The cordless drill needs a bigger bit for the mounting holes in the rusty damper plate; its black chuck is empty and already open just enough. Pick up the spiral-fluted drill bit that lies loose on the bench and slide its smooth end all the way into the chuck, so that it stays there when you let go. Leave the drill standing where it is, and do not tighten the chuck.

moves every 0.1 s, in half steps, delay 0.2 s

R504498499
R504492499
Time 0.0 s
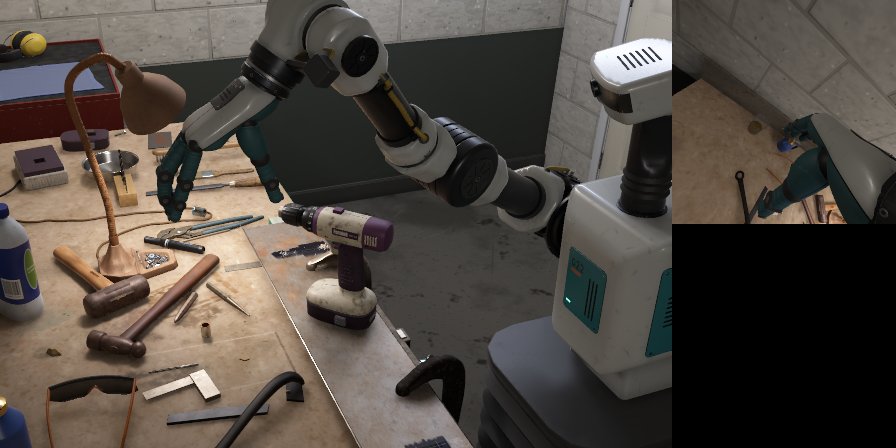C529 R464595441500600500406500467096t515488623i521606624m504606625r487607622l472604602e535600482

R506480500e505478504
R506460500e509458505
R506444500499500502500e513438506
R504436499e536396518
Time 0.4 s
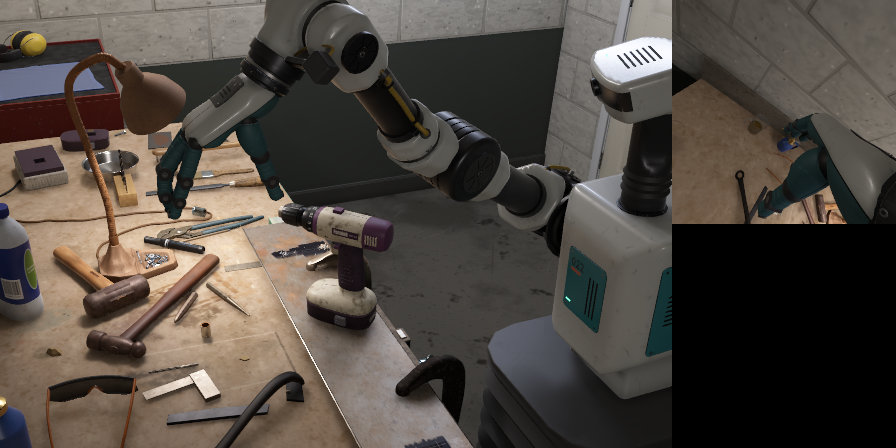C529 R464593441501600500406500467096t515488623i521606624m504606625r487607622l472604602e536599482

R504434499e536398518
R504438499e525416512
R503446499e505444504
R501448498e502450501
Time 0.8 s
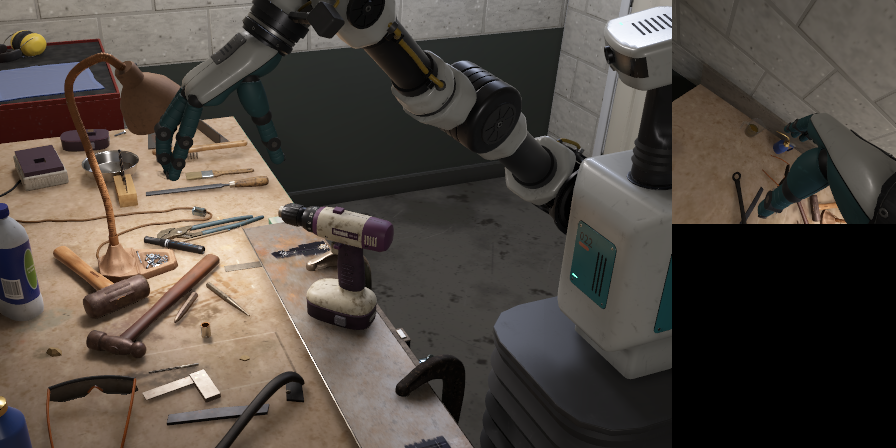C529 R465581442499600499406499467096t515488623i521606624m504606625r487607622l472604602e542582485

R503440499e504446501
R507436498500500500500e506446502
R509440499e502450501
R507456498e487474494
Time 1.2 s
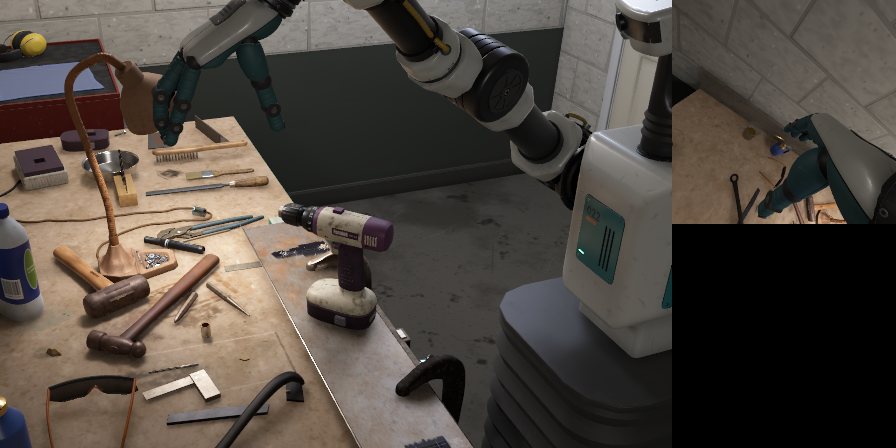C529 R465571442499600499406499466096t515488623i521606624m504606625r487607622l472604602e543572486

hold
R501494496
hold
hold
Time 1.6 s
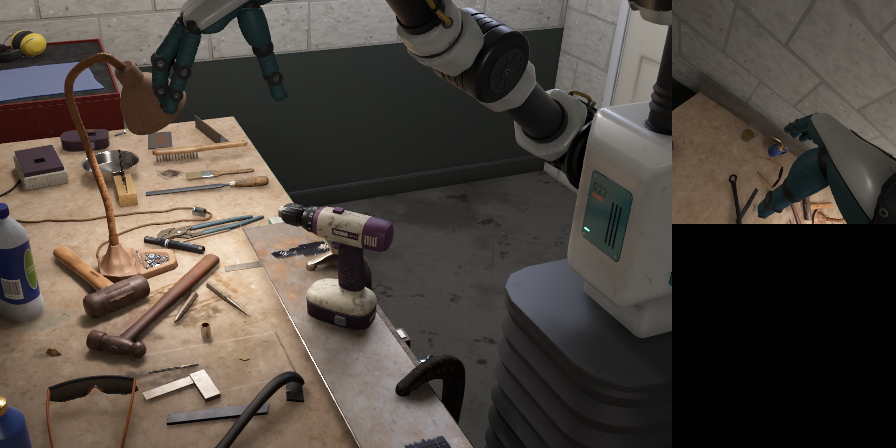C529 R466564442499600499406499467096t515488623i521606624m504606625r487607622l472604602e541565485

R508492502
Re494508498
hold
hold
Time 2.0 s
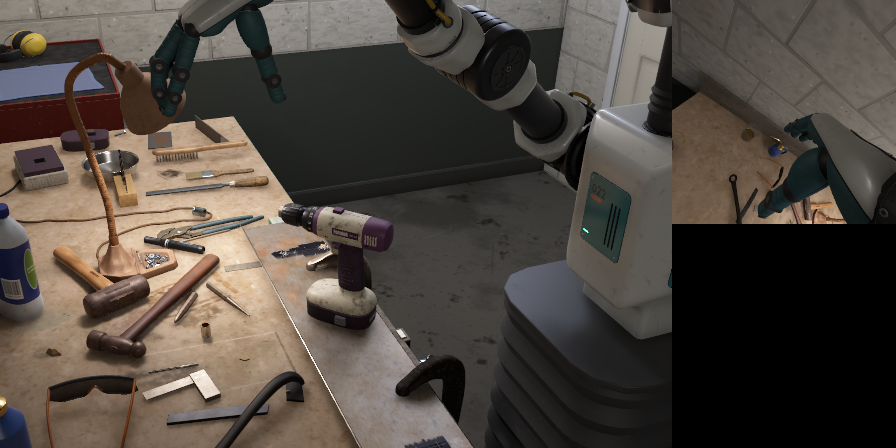C529 R466564442499600499406499466096t515488623i521606624m504606625r487607622l472604602e542564485

hold
Ri498500500m500487500r500495501
Ri496500500m500461491r500472499l501485506
Ri495500500m501443468r501440477l505454502
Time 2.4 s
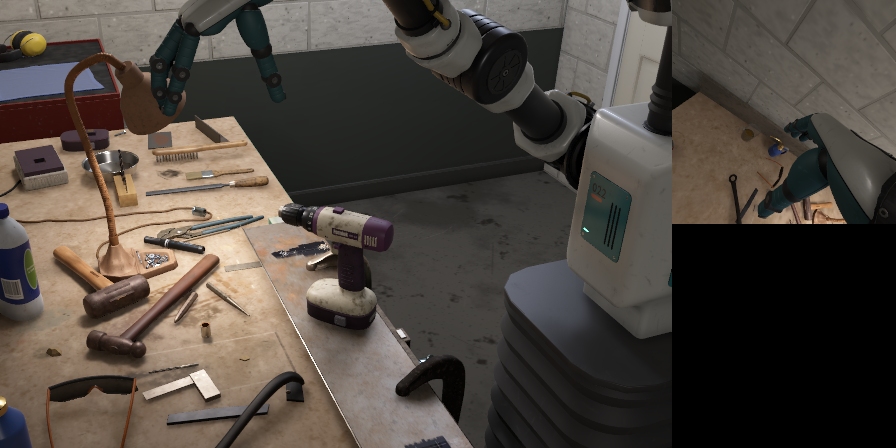C529 R465565442499600499406499466096t515488623i521606624m504606625r487607622l472604602e541565485

Rm502453453r502441452l507436478
Ri498500500m502476459r504465447l506452454
Rm501494478r502491466l504479458
Rl501499476
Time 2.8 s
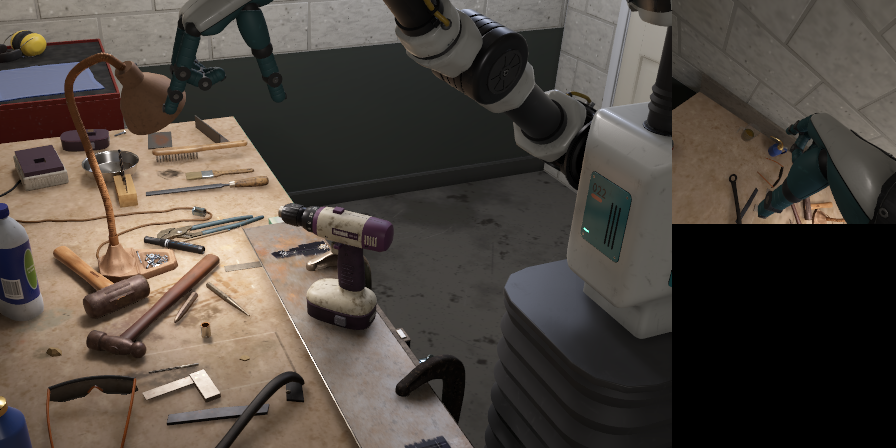C529 R466564442499600499406499467072t515488623i516604624m505546588r490543589l476547595e541565485

Rr500500497l501500495
R499502504496500499500t500509501i499491501l501501497
R482516515485496489500t500512501i499489501
R462540534471494478500t500513501i500487501l500501498
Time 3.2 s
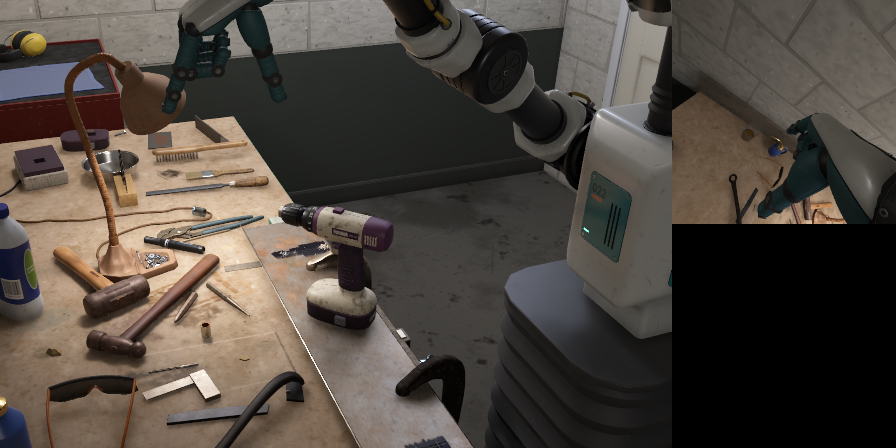C529 R466564442499600499406499466072t515488623i516605624m506544575r490540567l479538562e541565485

R442564555462490469500t500512500i500488500
R432586573455488462500t500510501i500490501m500500499r500500499l500500499
R433600581454484460500t500506500i500495500
R442610582454482460500t500512500i500489500
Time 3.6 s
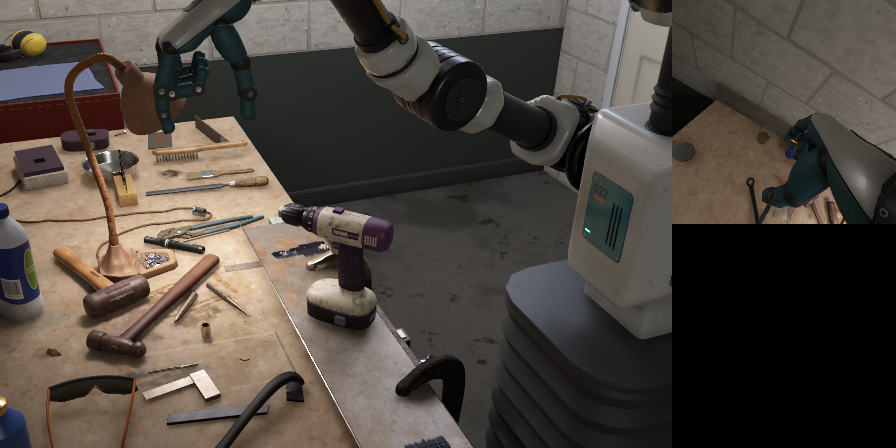C529 R458573448514597481408506462047t515504624i515588625m506544575r490540566l479539560e530576489

R452614581455482458500t501525497i502476497m500500497r500500497l500500498
R463618582453482457500t500506500i500493500m500499500r501500500l501500500
R473618588451484457500t500492500i500509500m500500501r500500501l500500501
R482618595449486456500
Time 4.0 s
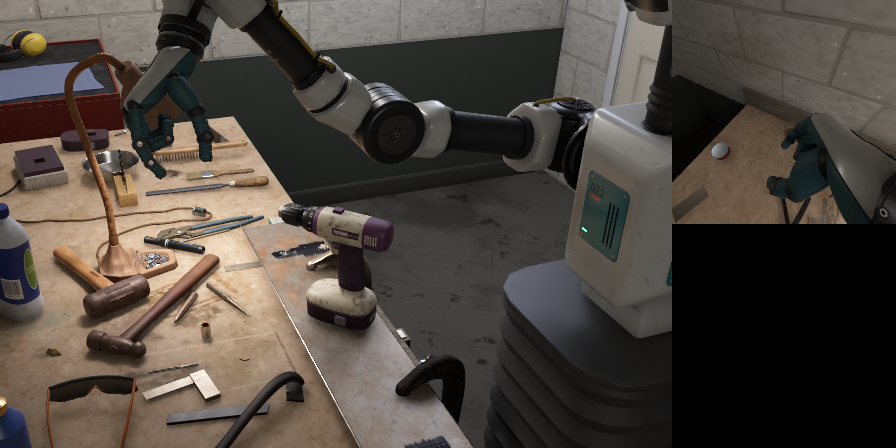C529 R448594463541580457416516449020t516522624i516570625m506544572r490540564l478539558e514596505

R490614602449490456500
R496608608450496459500
R503600614455502464500
R507592620458506467500
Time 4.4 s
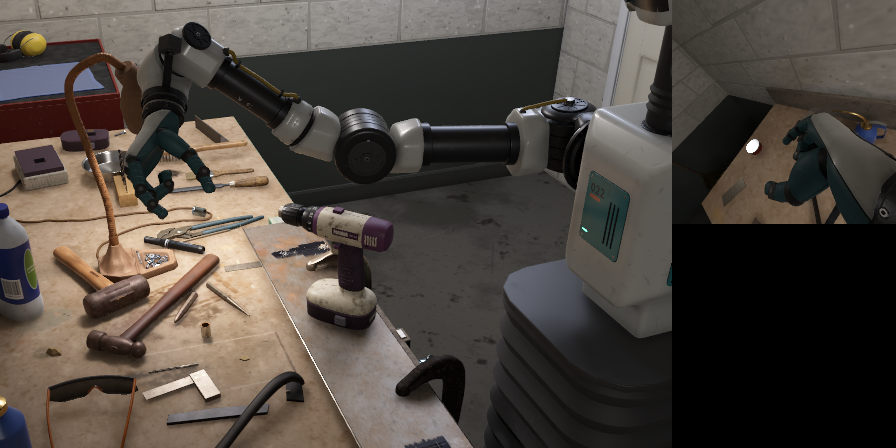C529 R445615481564549440425519436039t515510624i515584625m506544574r490540566l478539560e508613525

R513584622466510470500
R517580623471514472500
R520574626480516472500
R521568629484518472500
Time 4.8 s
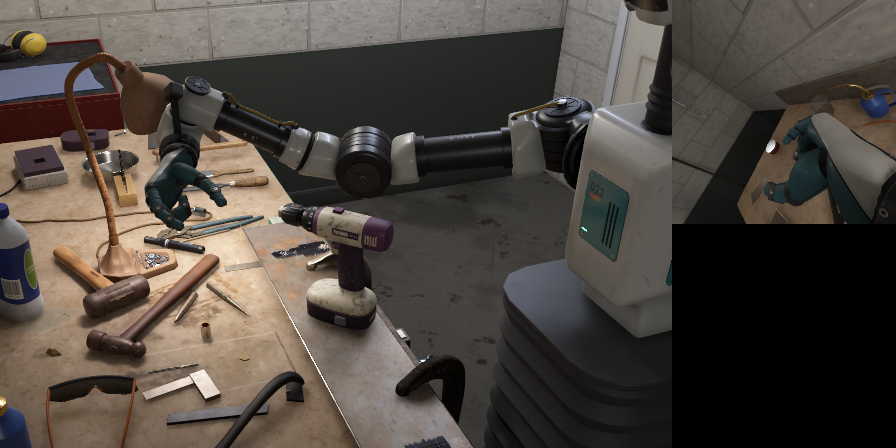C529 R446632503567518428426518435040t515509624i515584625m506544574r490540566l478539560e511629544

R524564632491522470500
R528562633495524469500
R532556635503528465500
R534552635507528460500
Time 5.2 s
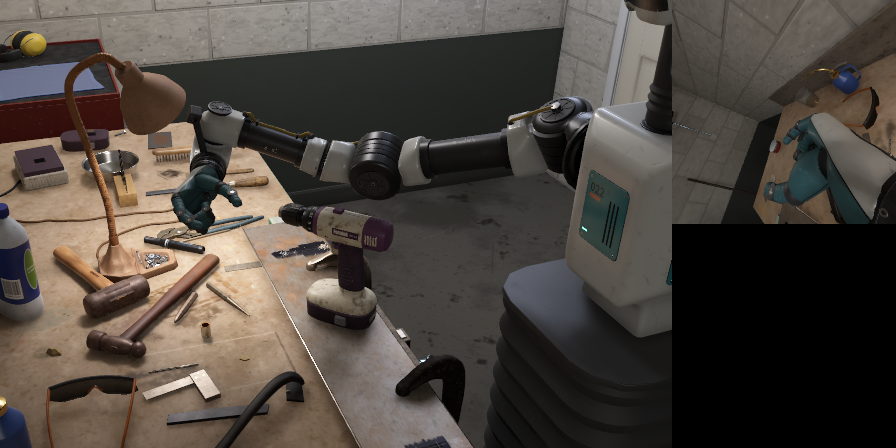C529 R449645527559499419422526443040t515509624i515584625m506544574r490540566l478539560e518638561

R536548636510530455500
R538544636512532449500
R541542631517532442500
R548540623517532436500
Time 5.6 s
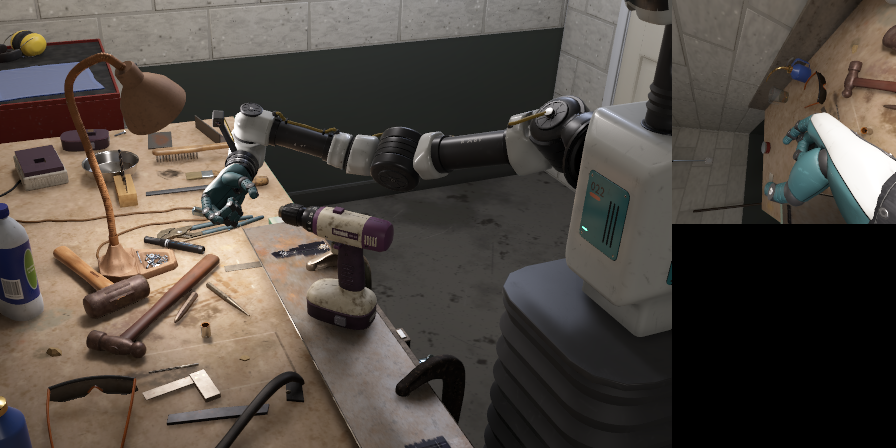C529 R454655553541489409423549459040t515509624i515584625m506544574r490540566l478539560e529643578

R553540608512528432500
R563542592508524429500
R574544570503516425500
R581544549498510428500
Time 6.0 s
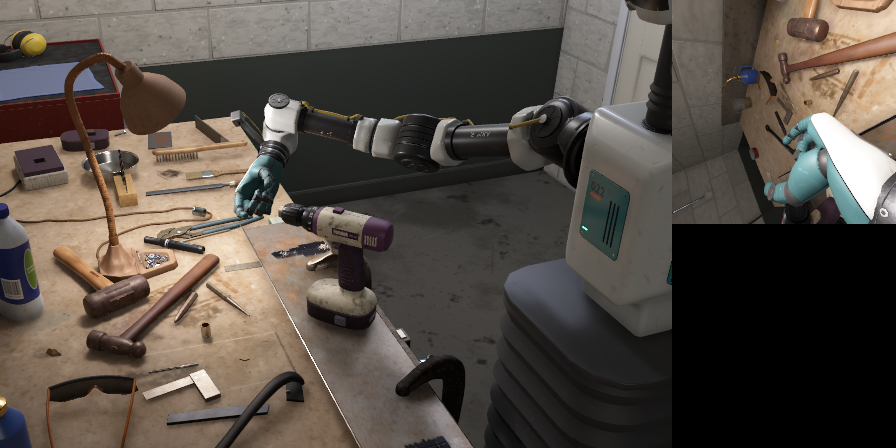C529 R461663576516485403444580478040t515509624i515584625m506544574r490540566l478539560e541641592

R573538528495502439500
R559526513495498458500
R534512500497498478500
hold
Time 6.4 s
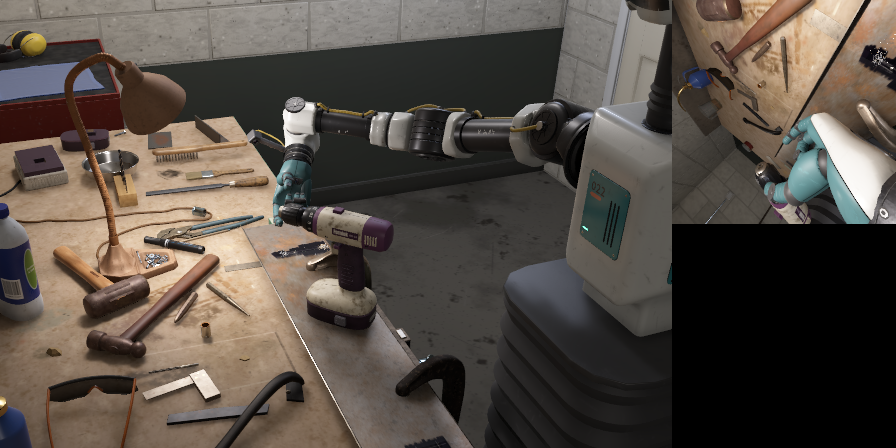C529 R474671585502479402482596479040t515509624i515584625m506544574r490540566l478539560e548639598

hold
R504494495
hold
Rt500501500i500499500
R506496481487498506500
R510498457470498515500
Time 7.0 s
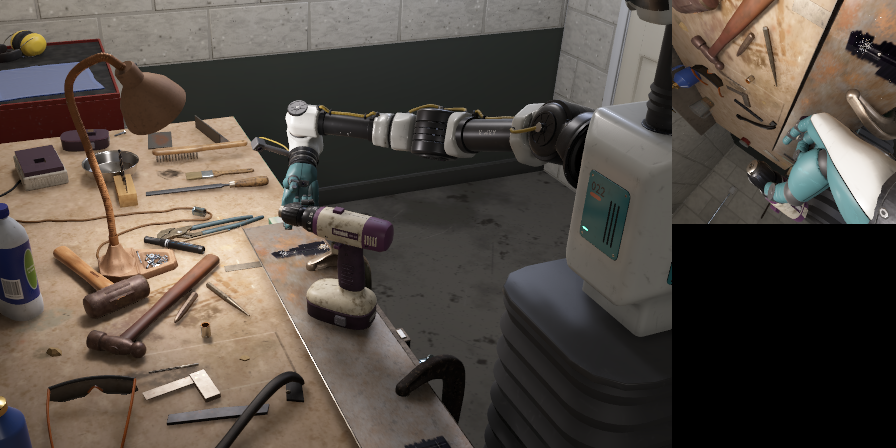C529 R476673586502478403488597478040t515509624i515584625m506544574r490540566l478539560e549639599

R508498435455500523500
R506494428448500525500
R506486430445500526500
R503482438447500527500
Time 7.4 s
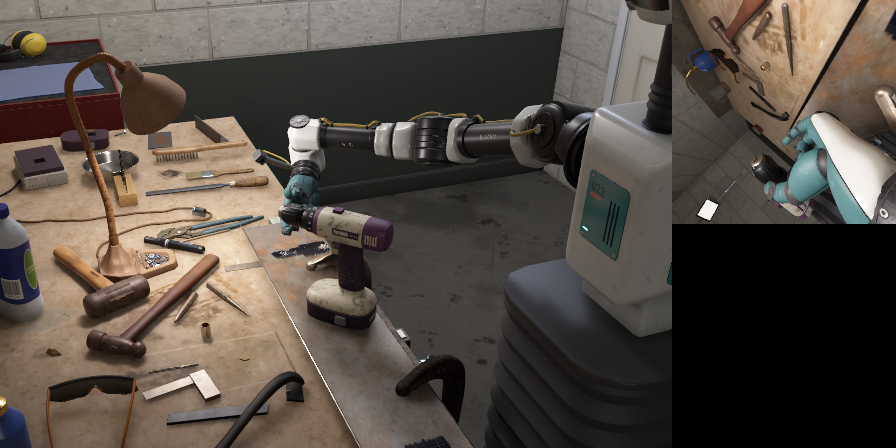C529 R477672578505459409479589459039t515510624i515584625m506544574r490540566l478539560e550642598

R503482451447500527500
R502488467447500527500
R502492480458500520500
R502494488477500512500
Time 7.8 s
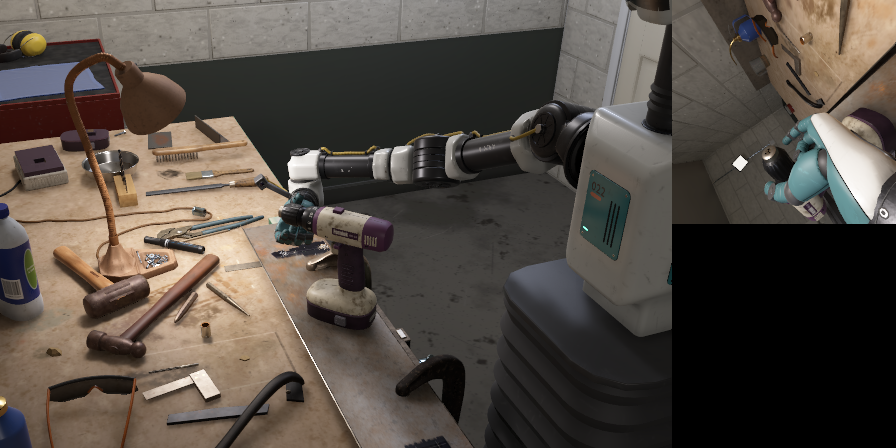C529 R478669569515433428465565432039t515510624i515584625m506544574r490540566l478539560e549651593

R504494493
hold
hold
hold
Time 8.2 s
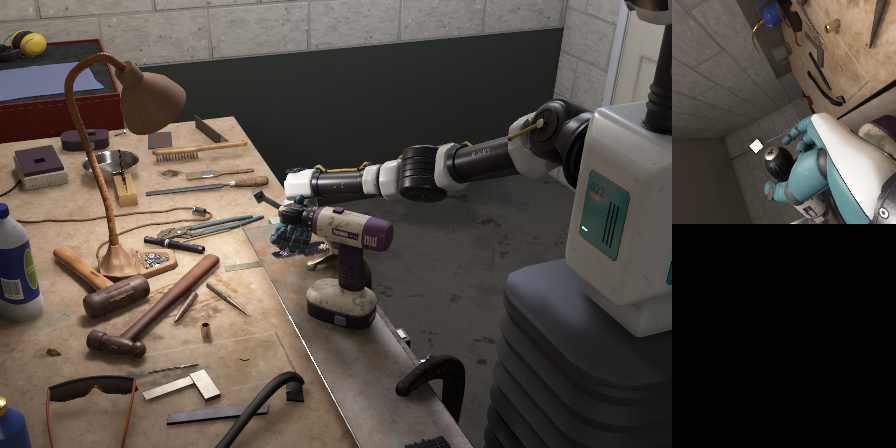C529 R477668568521424438461551424039t515510624i515584625m506544574r490540566l478539560e542654585

Rt500501500i500499500
Rt500504500i500495500
R504494495
R504494495503500499500t500504500i500495500
Rt500504500i500495500
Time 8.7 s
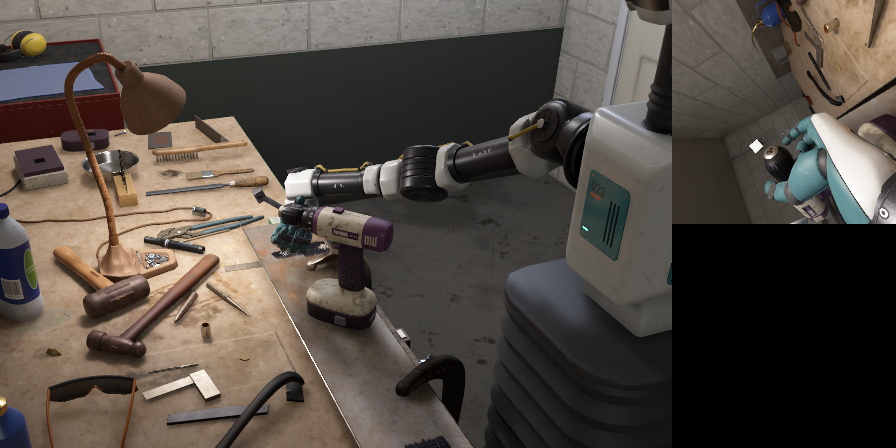C529 R477668568521424438461552424036t515512624i515581625m506544574r490540566l478539560e543654585

R505494497i500495500
Rt500504500i500495500
R505494497503500499500t500504500i500495500
Rt500504500i500495500
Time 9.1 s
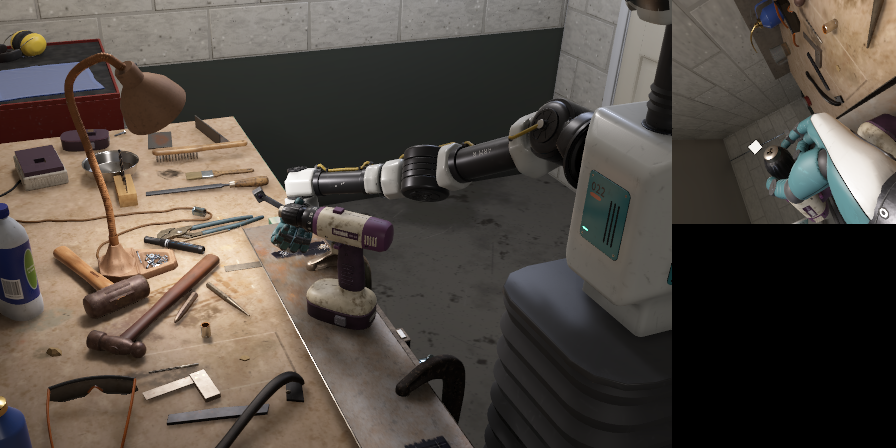C529 R477668568520425437461553424028t515516624i515575625m506544574r490540566l478539560e543654586

Rt500504500i500496500
Rt500504500i499500500
Rt500504500
R506494496503500499500t500507499i500492499
Rt501522494i503476493m500500497r500500498l501500498
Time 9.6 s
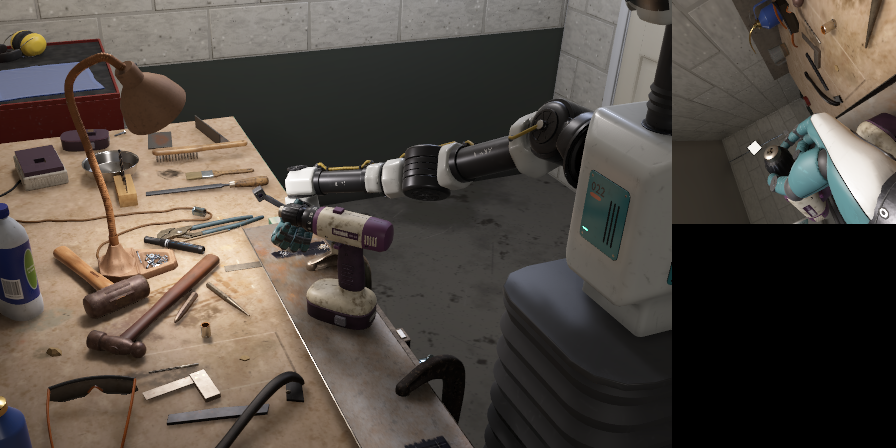C529 R477668568520425437462554425022t515520625i515572626m506544574r490540566l478539560e544654586

R505494497507500498500t503537486i506463485r500500497
R504492499522500490500t504540483i507461481m500500497l501501497
R506490502542500480500t505541483i507460481m500500497r500500497
R509488505561502469500m500500497r500500497l501500497
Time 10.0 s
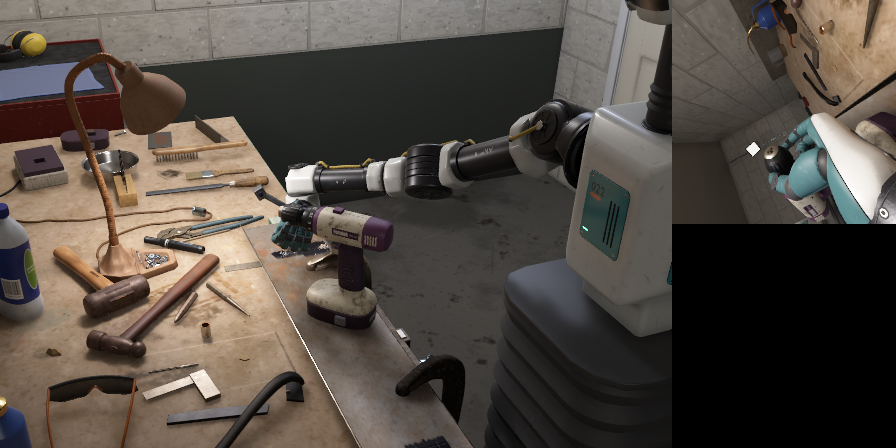C529 R478668568519427435462556426019t515523624i515570625m506544572r490540564l479539558e545654587

R509486505575502463500m500500497l500500498
R508482502585500458500i507459481m500500497r500500497l500500498
R506482502590500456500m500500497l500500498
R504480499590500456500
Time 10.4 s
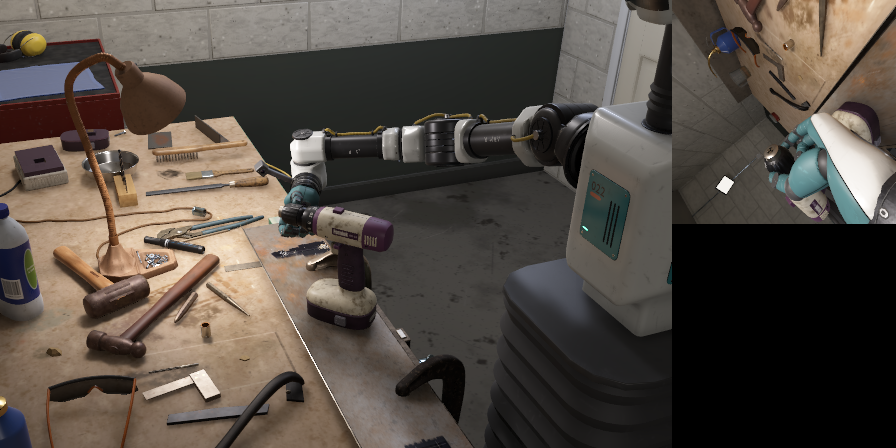C529 R478667568506455411477586454018t515524624i515570625m506544568r490540561l479540555e555644601

R504482495585498458500m500500497r500501497l500501498
R504484493578498460500
R504486493573498463500
R502488492570500466500m500501498r500501499l500501498
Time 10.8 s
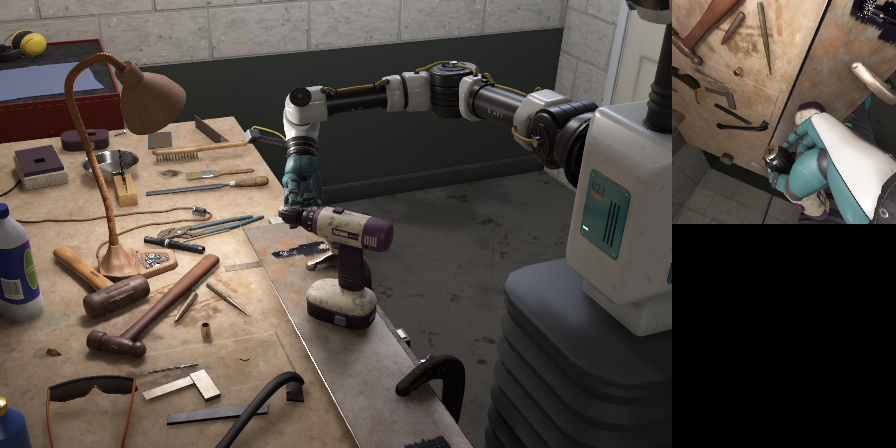C529 R478667569502507400504600507018t515523624i515570625m506544565r490540558l478540553e557619608

R501488492564500470500
R501492492542502480500
Ri507460481r499502499
hold
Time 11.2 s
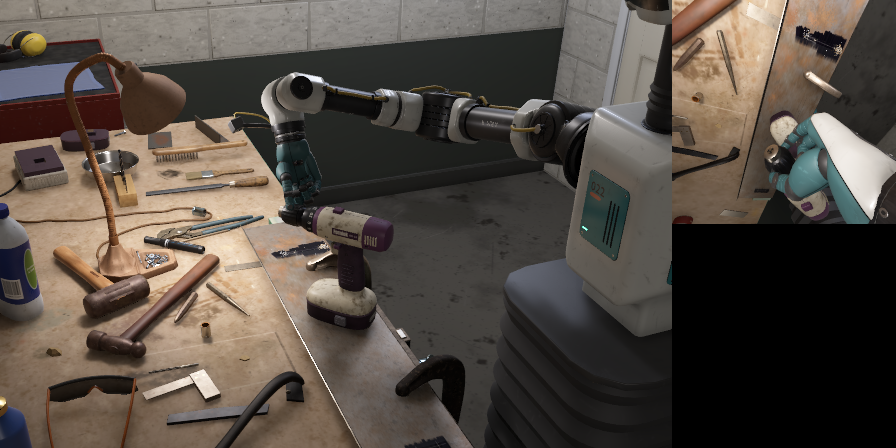C529 R478666568507546412523585547019t515523624i515570625m506545562r490541557l478542551e552631603

hold
R503496499500500500500
hold
hold
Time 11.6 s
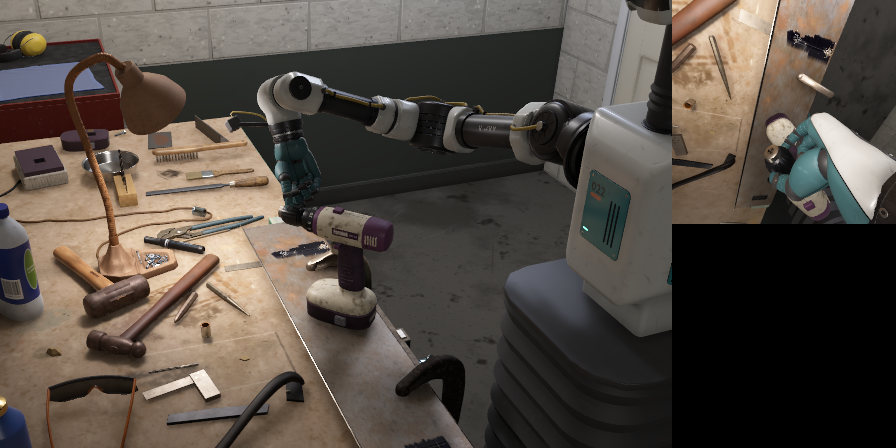C529 R478666568507550414526583550019t514523624i515570625m506545562r490543556l478542551e549636600

hold
R503498497t504531489i505468488
R504500495500498500500t501511498i501489498
Rt500499500i499501500
Rt499497500i498503500
R504500495498500499500t499496500i499505500
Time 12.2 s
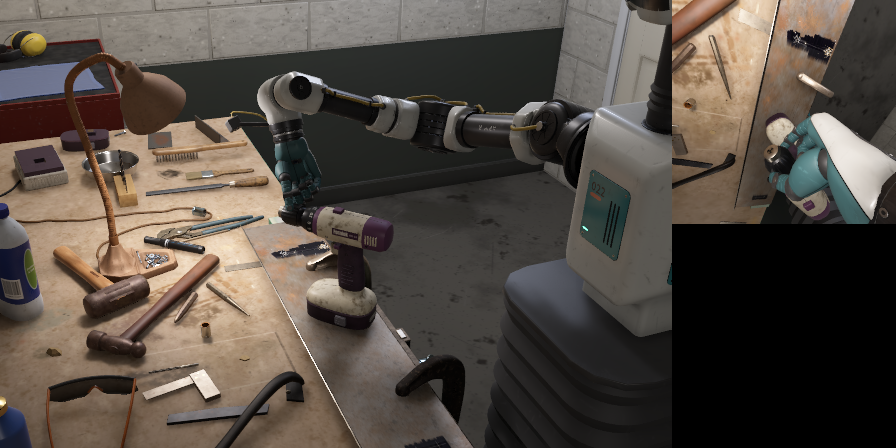C529 R478666568507550413525583550019t515523624i517570626m506545562r489543556l478542551e549635600

R503500497495500503500t500492500i500510500m500499505r500498504l500499504
R506502500475500513500i500506500m500498507r500499503l500499503
R506504502453500522500t501496500i501503500m500499509r500498507l501498506
R507506504438500530500t501500500m500500506r500500504l501499503
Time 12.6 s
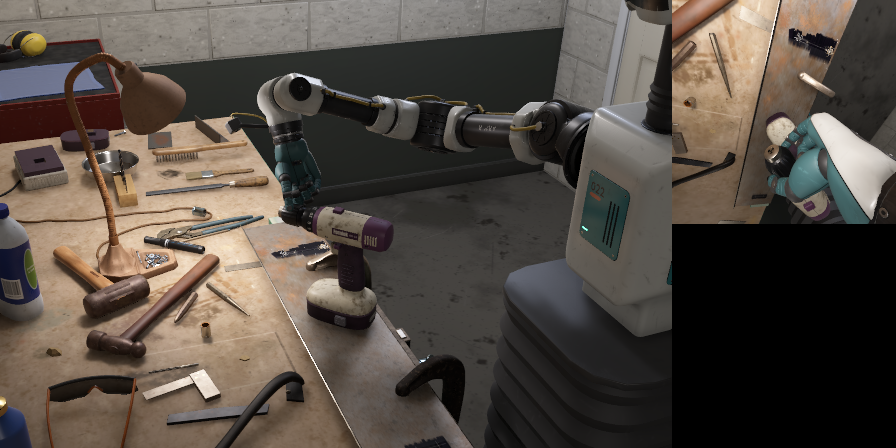C529 R478666568508548413525584549027t514518624i514576626m506545563r490543557l478541551e549635601

R503506503430500534500t500502500i500499500m500500505r500500504
R499508502426502539500m500500503r500500502l500500502
R496510499421502542500t500501500r500500502
R499512497414502544500r500500502
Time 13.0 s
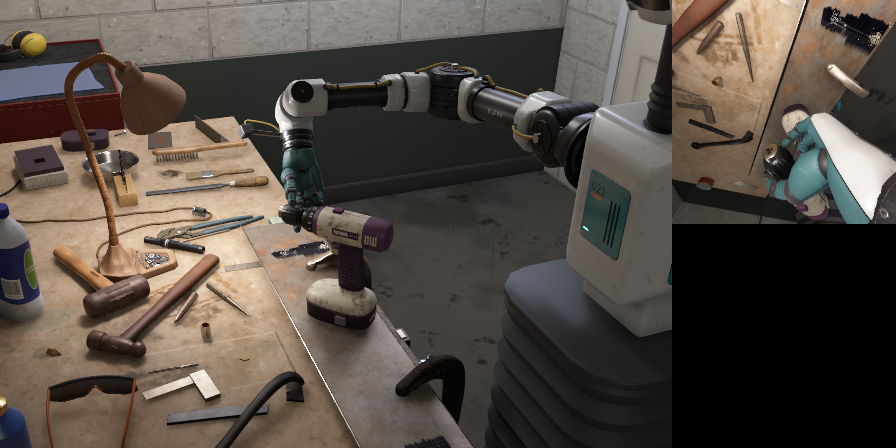C529 R479667568503516401509598516032t515514624i515579626m506543572r490541563l478540556e557619608

R500512494412500545500l501500502
R501512492412500543500r500499501
R500508487424500538500
R499506485435500531500r500499501
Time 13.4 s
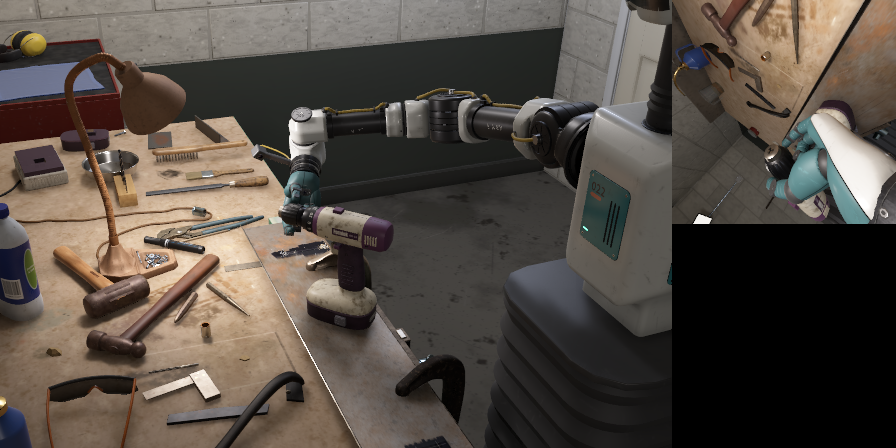C529 R478667569505464407482591464030t515515624i515578626m506543574r490541565l478539558e557636605

R498502487445500528500
R499502489460500521500
R502498492477500512500
hold
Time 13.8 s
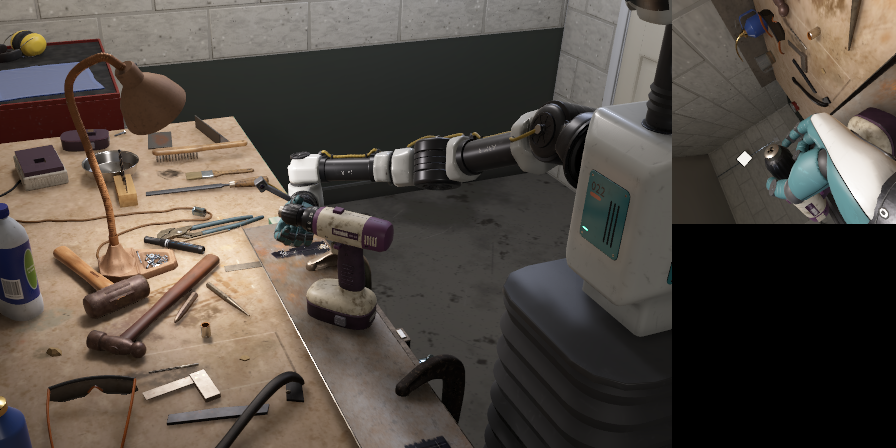C529 R478668568517430431464561429030t515515624i515578626m506543574r490540566l479539559e548653590

R507494498
hold
Rt500505500i500494500
R503494497503500499500
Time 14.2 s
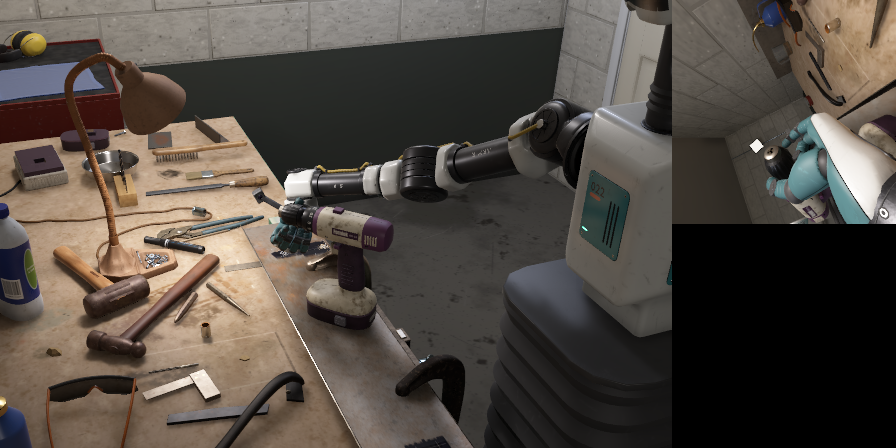C529 R477668568521424438461551424030t515515624i515578626m506543574r490540566l479539560e543654585

Ri500494500
Rt500504500i500494500
Rt500504500i500494500
R503494497503500499500i500497500
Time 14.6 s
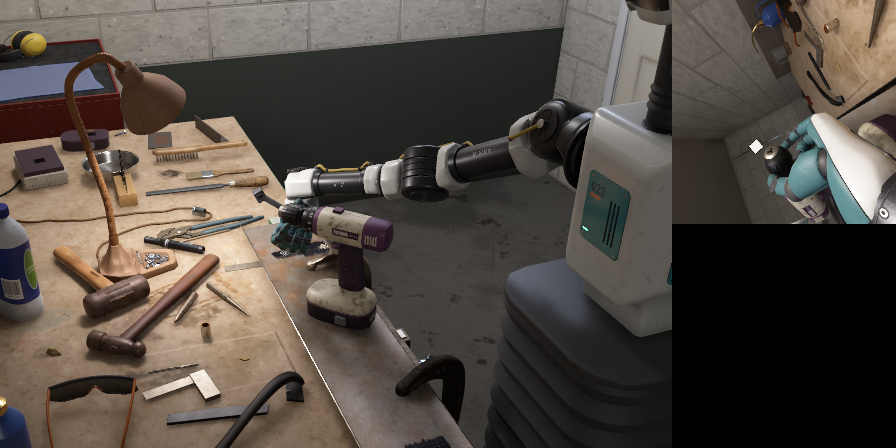C529 R477668568520424438461552424023t515520624i515573626m506543574r490540566l479539560e543654586

Rt501509498i502489497r500500499
R506494496t502525493i504474491m500500497r500500497l500500498
Rt504538485i506462482
R505494497503500499500t504540484i506461482m500500497r500500497l501500497
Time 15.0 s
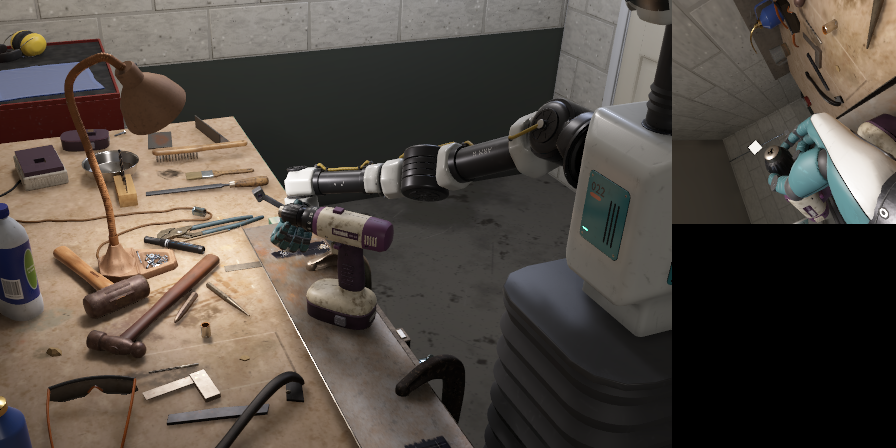C529 R477668568520425437462553425020t515521624i515570626m506543574r490540566l479539559e543654586

R504494499507500498500t504540483i506460481m500500497r500500497
R504492501525500489500m500500497l501501498
R506490502540500479500t505539484m500500497r500500497l500500498
R507488504555502472500m500500497l500500498
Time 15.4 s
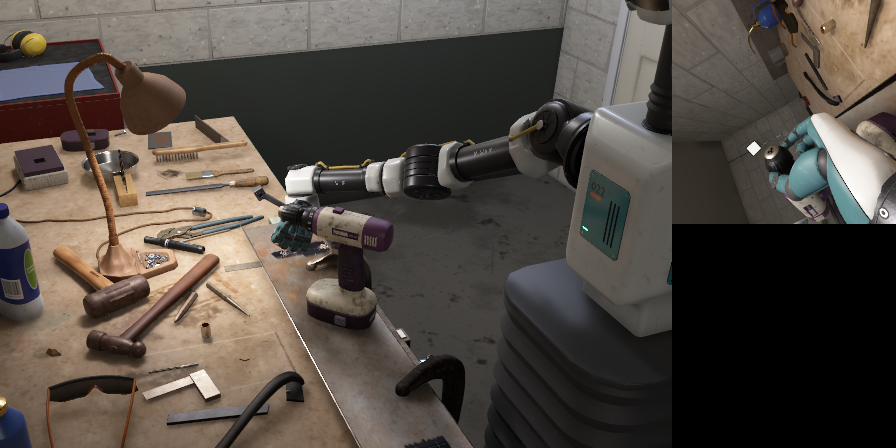C529 R477668568519426435462555426018t515523624i516570625m506543570r490540562l479539556e544654587

R507486504570502466500m500500497r500501497l500500498
R507484504584500462500
R508482502590500456500m500500497r500501497l500501498
R506480500590500456500
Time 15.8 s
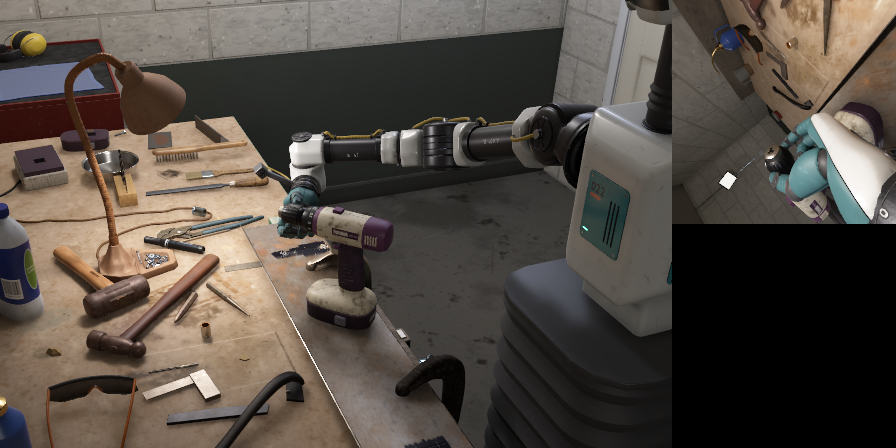C529 R478667568507452413476584452018t514524624i516570625m506543566r490540559l479540554e554645599

R505482497588500457500
R504482495583498460500t506539484m500501499r500501499l500501499
R504484493578498462500
R502486492573500465500
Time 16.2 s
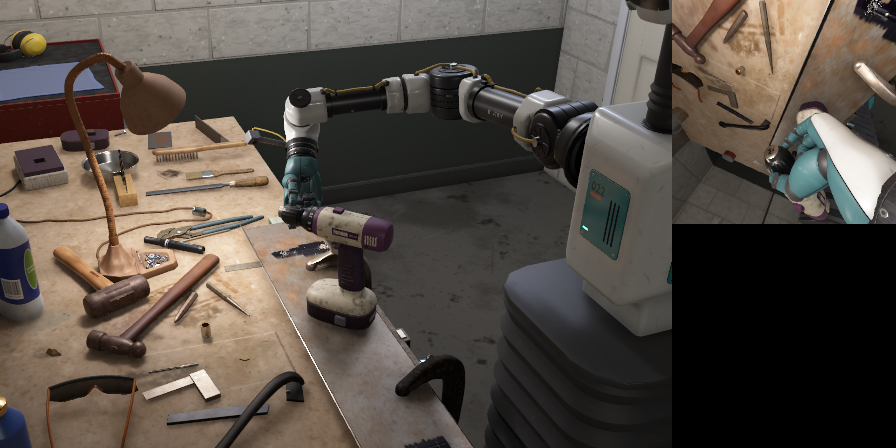C529 R478667569501505400503600505018t515523624i516569625m506544564r490541557l478541552e557620608

R501488492564500470500r500502499
R501492492542502480500
hold
hold
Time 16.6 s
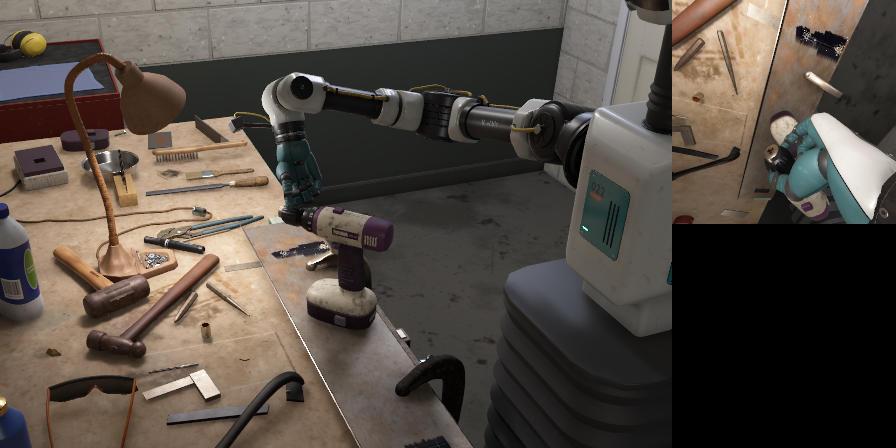C529 R478666568507546412523585546019t515523624i516570625m506544563r490543556l478542551e552631603

hold
Rt504529491i503470489
Rt501509498i501491498
R504498495498498499500t501499500i502502500
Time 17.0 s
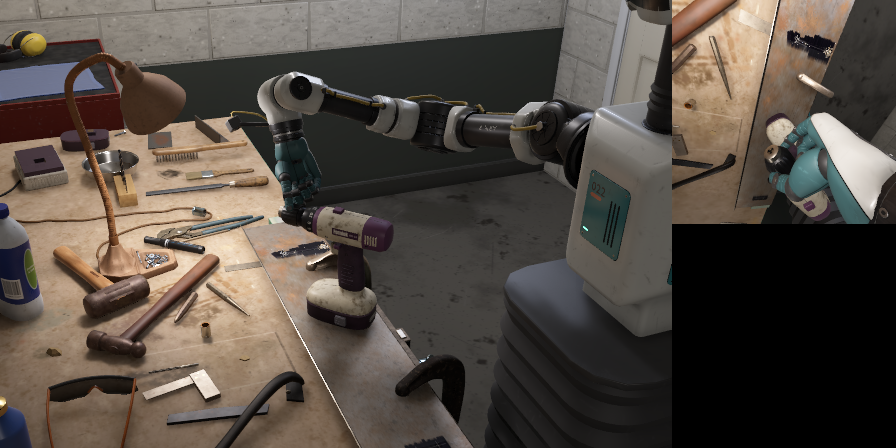C529 R478666568507550414525583550019t515523624i516569625m506544563r490543556l478542551e549635600

Rt501497500i502504500
Rt501495500i501505500m500500501
R503500497495500503500t500492500i500509500m500499505r500499502l500500503
R504504499475498511500t500494500i499505500m500498507r500498506l501498505
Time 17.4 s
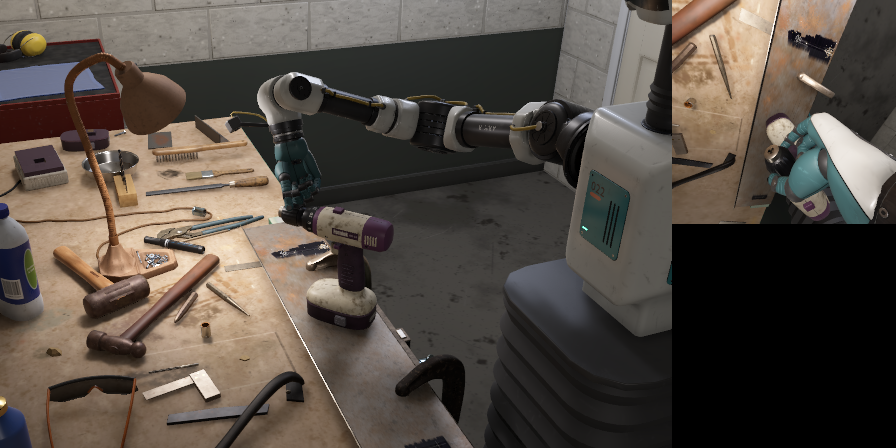C529 R478666568508549413525583549023t515520624i516573625m506544563r490543556l478542551e549635600

R506506502453498522500t500498500m500499507r500498504l500499503
R505506504435500531500m500500506r500498506l501498505
R503506503427502535500m500501504r500499505
R499508502424502540500
